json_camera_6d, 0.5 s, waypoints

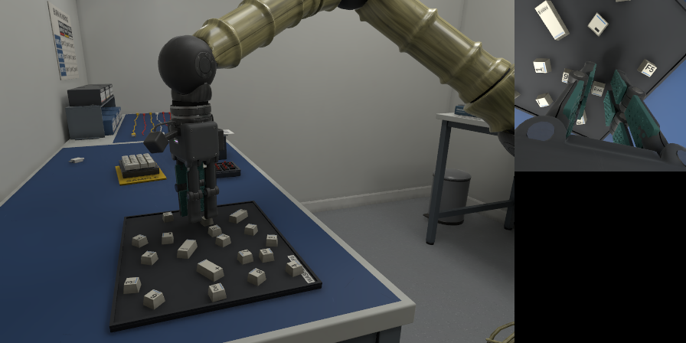R -102 60 599, 2 96 29, -57 -23 79, 24. Camera 1129, -1 -96 -28
{"arm": {"position": [-0.102, 0.060, 0.599], "rotation": [-0.825, 0.177, -0.537, -0.565, -0.229, 0.793], "gripper": 0.024}}

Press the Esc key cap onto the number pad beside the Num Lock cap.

{"arm": {"position": [-0.102, 0.069, 0.603], "rotation": [-0.824, 0.177, -0.538, -0.566, -0.228, 0.792], "gripper": 0.024}}
